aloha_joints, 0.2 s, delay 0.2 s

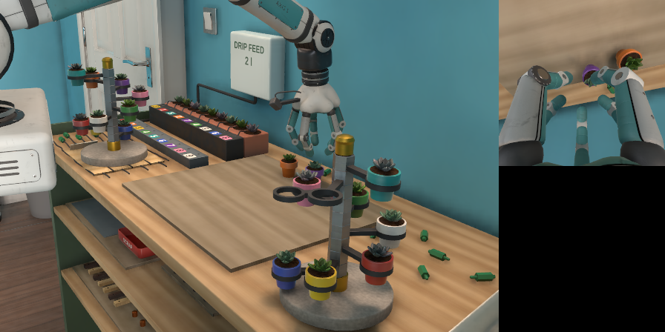R joints -23 66 52 0 56 -14, 748 288 115, 10 5 -99, 80 59 11, 54, tips 0 -35 147, 33 -11 147, 21 28 147, -20 28 147, -33 -11 147. Torso joints 804. Camera 160 -844 504, 33 89 -33, 94 -35 0
[-0.394, 1.146, 0.908, 0.006, 0.972, -0.238, 0.34, 0.000, -0.035, 0.147, 0.033, -0.011, 0.147, 0.021, 0.028, 0.147, -0.020, 0.028, 0.147, -0.033, -0.011, 0.147, 0.804]

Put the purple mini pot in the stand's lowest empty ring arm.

[-0.422, 1.258, 0.752, 0.005, 1.008, -0.209, 0.34, 0.000, -0.035, 0.147, 0.033, -0.011, 0.146, 0.021, 0.028, 0.147, -0.020, 0.028, 0.147, -0.033, -0.011, 0.147, 0.804]
